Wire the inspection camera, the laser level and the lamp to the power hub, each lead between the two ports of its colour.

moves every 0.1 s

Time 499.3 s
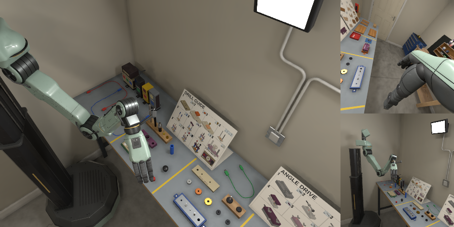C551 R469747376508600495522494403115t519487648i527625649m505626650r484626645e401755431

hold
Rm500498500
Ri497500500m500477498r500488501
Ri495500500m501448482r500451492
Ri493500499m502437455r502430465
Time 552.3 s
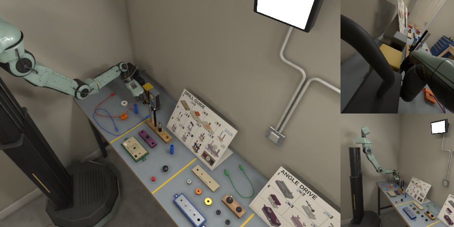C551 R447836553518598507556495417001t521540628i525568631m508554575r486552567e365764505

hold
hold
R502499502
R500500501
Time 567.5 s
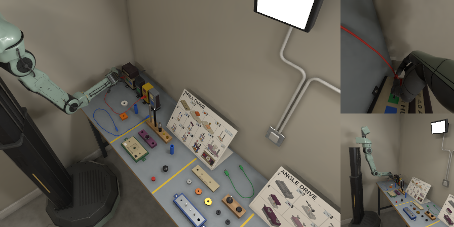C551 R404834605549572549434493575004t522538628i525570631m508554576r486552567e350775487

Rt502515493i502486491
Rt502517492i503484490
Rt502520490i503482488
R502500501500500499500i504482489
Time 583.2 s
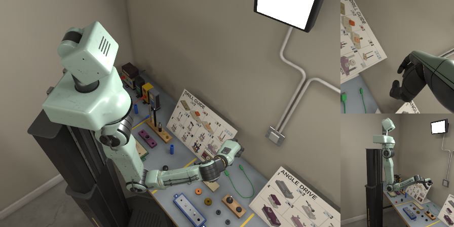C551 R572776404553582520539456581013t523533629i523579630m508552589r487548580e457779374

hold
hold
R500502500500501500500
R506512502502504502500
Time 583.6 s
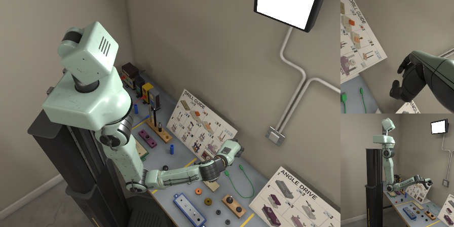C551 R572777404553583520540455580013t523533629i523579630m508552589r487548580e457779374

R513525504504508505500
R519538505505511507500
R523546507505513507500
R525550508506515509500
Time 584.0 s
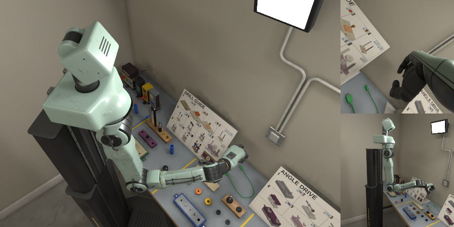C551 R581794407546587518558455568013t523533629i523579630m508552589r487548580e457779375

R526552508506515512500
R528552508506515515500
R529551507507515517500
R528549507507515519500
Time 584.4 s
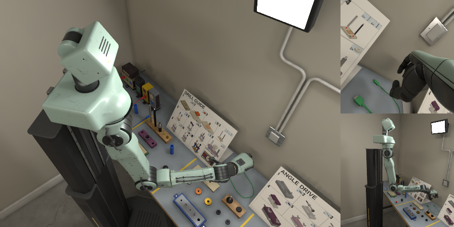C551 R592818410528594519581467549013t523533629i523579630m508552589r487548580e466778376

R526545506506514520500
R524539505504513519500
R521535505503511517500
R517530505502509514500
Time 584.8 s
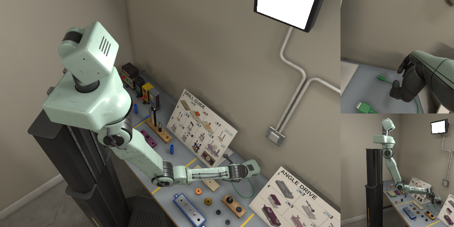C551 R601835412504597523594489531013t523533629i523579630m508552589r487548580e485772378

R513525504501508512500
R509518503500506508500
R506512503500504505500
R503507502
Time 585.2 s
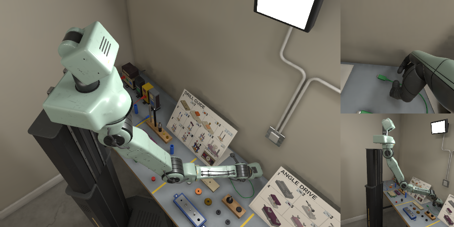C551 R604843414494597524597500524013t523533629i523579630m508552589r487548580e496767380

R501502501
hold
R500500500
hold
hold
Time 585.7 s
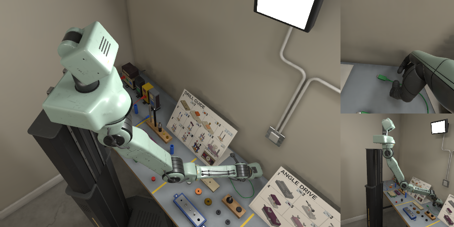C551 R604843414495597523597500524013t523533629i523579630m508552589r487548580e496767380

hold
R497502507500501500500
R494503513
R492505516500501500500
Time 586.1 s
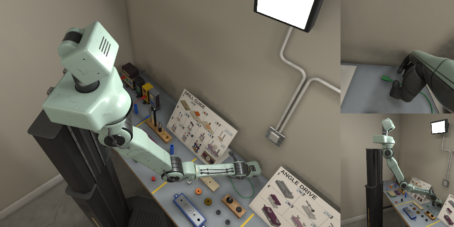C551 R603844418495597524597500523013t523533629i523579630m508552589r487548580e495767381

R492506516500501500500
R494509511
R498512505
R500512502
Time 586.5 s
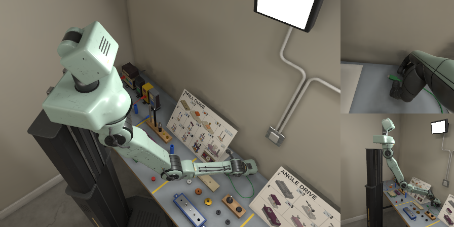C551 R601849422495597524598500522013t523533629i523579630m508552589r487548580e494768383

R500509500
R499506500
R500504500
R500502500
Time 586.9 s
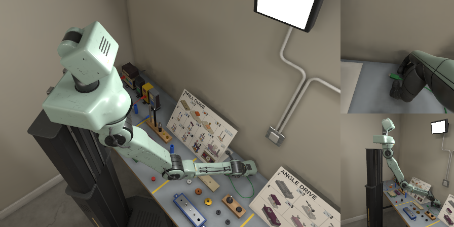C551 R601851422495597524598500522014t523533628i523579630m508552589r487548580e496767383

hold
R500502500
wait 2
Rt499503500i500497500
Rt499504500i500496500
Ri501496500
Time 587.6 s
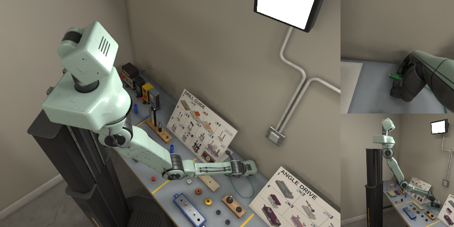C551 R601851422495597524598500522009t522535628i524576630m508552589r487548580e496767383

Rt500503501i501496501
Ri500496501
Rt500503500i500495500
Rt500503500i500495500
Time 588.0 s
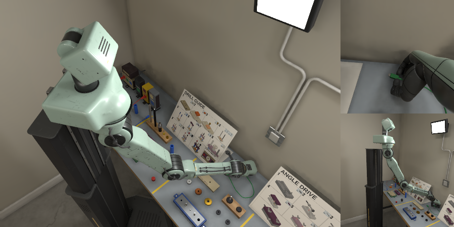C551 R601851422495597524598500522004t522538628i524571631m508552589r487548580e496767383

Rt500503500i501495500
Rt500498501i500499500
Rt500505497i501494496m500500499r500501498
R499502500t501513494i502488492m500500497r500500496
Rt502518491i504483489m500500496
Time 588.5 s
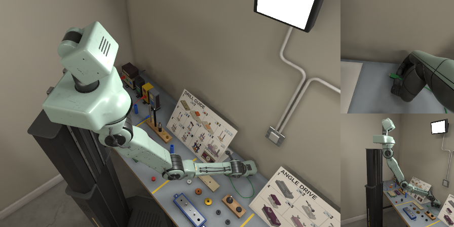C551 R601851422495597524598500522001t523540627i524568630m508552587r487548577e496767383

Rm500500496r500500496
Rt502519491i504481489m500500496r500500497
Rm500500496r500500497
Rm500500496r500501497
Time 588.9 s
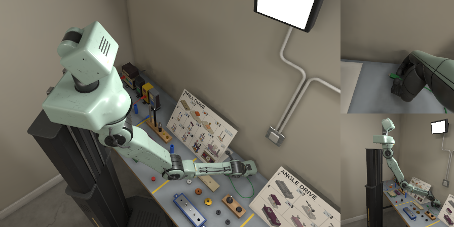C551 R601851422495597524598500522001t523540628i525568631m508552582r487548573e496767383

hold
R499499499m500500496r500501497
R498494497
R498487495t502517491i504483489m500501497r500501497
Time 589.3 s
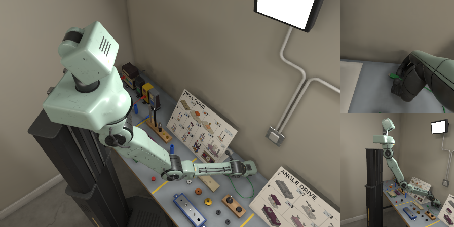C551 R600849421495597524598500522001t523540628i524568631m509552577r487550569e494768383

R498480494501500500500t501513494i503486492m500501498
R498476493t501509496i502490494m500501498r500501498
R497472492501501501500t500510496i501489494m500501499r500502499
R496467490502502500500t501512494i500488492
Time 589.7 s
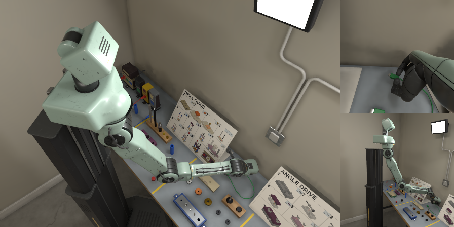C551 R599838418495597525598499521001t522540628i524568631m509554575r486552567e490770381

R495463489502503499500t502514493i503486491
R494458488503504499500t502516492i503484490
R494454488504505498500t503518491i504482489
R493452487505506498500t503519490i504481487
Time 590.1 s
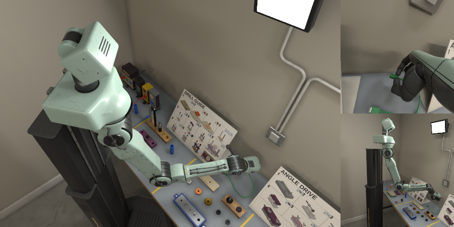C551 R596819413501595530599495513001t523540628i525568631m508554575r486552567e482773379

R493450487506507498500t502521490i503480487
R493450488506508497500
R494450489505508497500
R493450490505508497500
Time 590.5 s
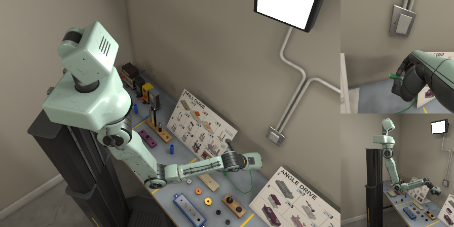C551 R593796408510592537599489500001t522541629i524568632m508554575r486552567e477775377

R494448492506508497500
R494449494505508497500
R494449495505509496500
R494449497505509496500
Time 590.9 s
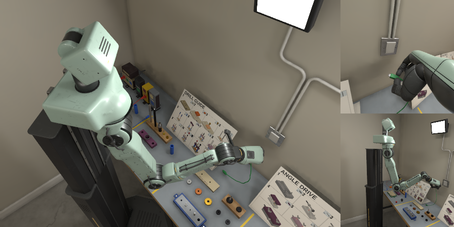C551 R591774405521588542598484486001t522541629i524568632m508554575r486552567e476775377

R494449499505509496500
R494448501504509496500
R495447502504509496500
R495448504504509495500
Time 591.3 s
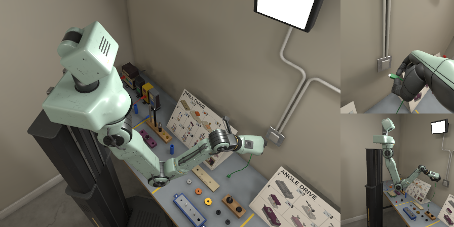C551 R589751405533583544593478471001t522541629i524568632m508554575r486552567e480774378

R493449506504509495500
R491450509504510495500
R489450512504510495500
R486451516504509495500
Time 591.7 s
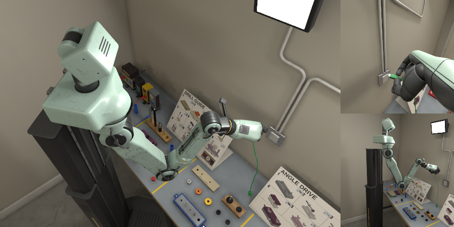C551 R585729409546577543586473456001t522541629i524568632m508554575r486552567e489770384

R483454520503508495500
R481457523503508495500
R478459526503508494500
R475462529503508494500
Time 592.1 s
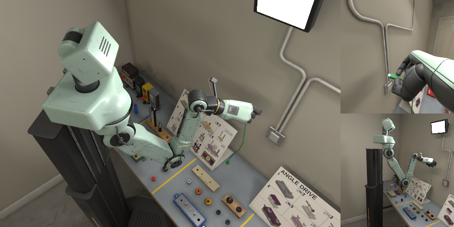C551 R576710419558571540577469444001t522541629i524568632m508554575r486552567e495765397

R474466531503507495500
R473468533503507495500
R472469534502507495500
R472470534502506495500
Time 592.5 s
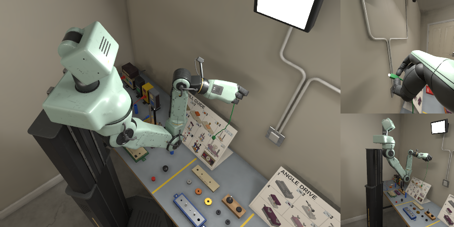C551 R564696433568564536567466435001t522541629i524568632m508554575r486552567e494758417

R472470534502506495500
R474472532502506495500t505520489i505479486
R476475529502505496500
R480479525502505496500
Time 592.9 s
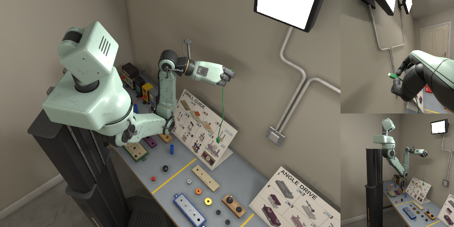C551 R554684446575558532559464428001t523540629i524568632m508554575r486552567e486751435

R484483520502504497500
R488487514501502498500
R492490510500501498500
R496494506500501499500t502519490i504481487
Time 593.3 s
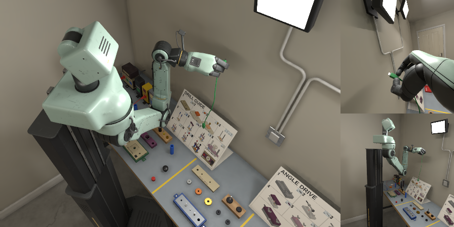C551 R549679452578555530555462425001t523540629i524568632m508554575r486552567e480747442

Rt501515493i503485491r500500499
R500500500t501510495i502489493m500501499
Rt501509496
Rr500500501
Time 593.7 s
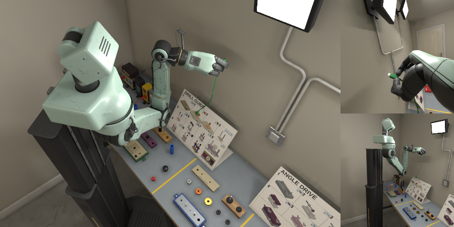C551 R549679452578555530555463425002t523540629i524567631m508555574r486552566e480746443

Ri502490494m500499501
hold
hold
hold
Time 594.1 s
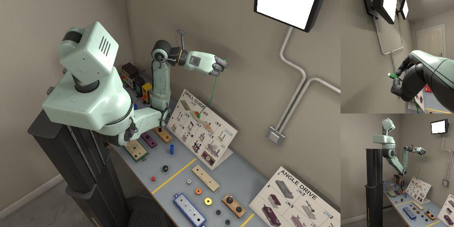C551 R549679452578555530555463425001t523540629i524567631m508554575r486552567e480746443

hold
hold
hold
hold
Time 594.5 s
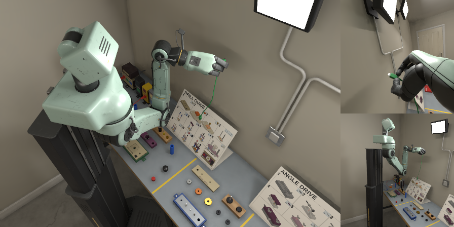C551 R549679452578555530555463425001t523540629i524567631m508554575r486552567e480746443

hold
hold
hold
hold
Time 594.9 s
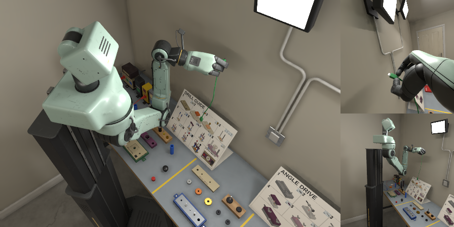C551 R549679452578555530555463425001t523540629i524567631m508554575r486552567e480746443

hold
hold
hold
hold
